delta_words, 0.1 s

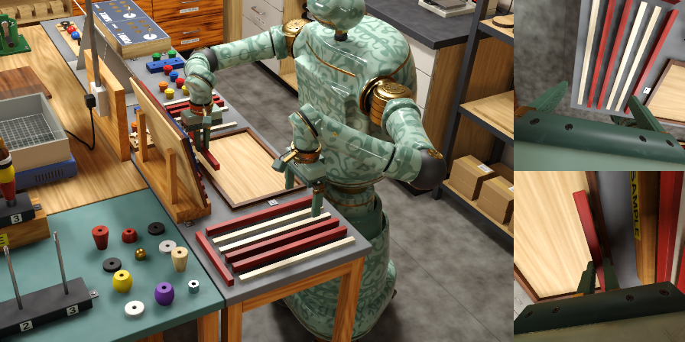R -128 1040 1612, 0 100 0, -88 0 -47, 15. L 140 944 1245, 1 100 1, -47 -1 88, 110. Base. Camera 1101, 2 57 82, 100 -3 0

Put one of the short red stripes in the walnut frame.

R down 3 near 2 tipaway 0 close 15 L right 0 B500500500
